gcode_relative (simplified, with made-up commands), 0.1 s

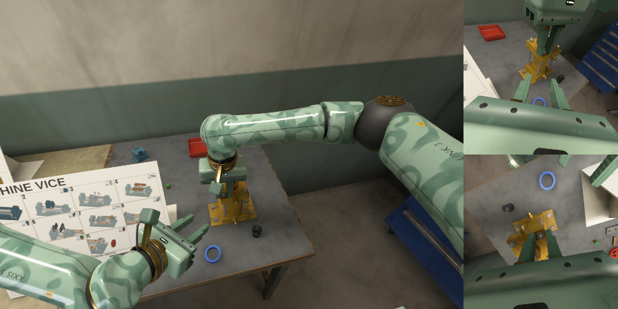R 448 -67 164, 0 1 -100, 11 99 1, 21. L 366 15 174, 62 -62 -49, -70 -71 0, 36. Base. Head -13 44. Camera 126 -18 621, 71 -16 -69, -22 -98 0

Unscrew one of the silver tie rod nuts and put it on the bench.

T1 G91 G1 X-0.1 Y-0.1 Z0.6 A0.0 B0.1 C-6.1 S7.2
